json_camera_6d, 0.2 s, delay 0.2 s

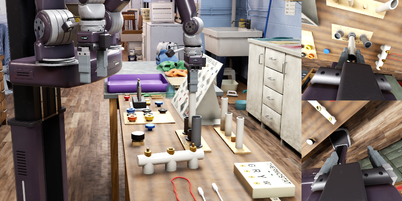R -158 -71 1181, 0 97 23, -32 22 -92, 94. L 153 -47 1558, 1 97 22, 10 22 -97, 26. Base. Camera 527, 0 -97 -23
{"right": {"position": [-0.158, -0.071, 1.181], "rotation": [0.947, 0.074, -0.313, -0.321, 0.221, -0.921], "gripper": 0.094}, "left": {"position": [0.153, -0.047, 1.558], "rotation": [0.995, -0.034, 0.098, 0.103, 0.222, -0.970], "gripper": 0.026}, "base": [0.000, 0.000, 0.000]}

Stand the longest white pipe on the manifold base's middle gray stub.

{"right": {"position": [-0.159, -0.071, 1.181], "rotation": [0.947, 0.075, -0.313, -0.322, 0.221, -0.921], "gripper": 0.094}, "left": {"position": [0.155, -0.028, 1.562], "rotation": [0.995, -0.034, 0.097, 0.103, 0.231, -0.968], "gripper": 0.000}, "base": [0.000, 0.000, 0.000]}
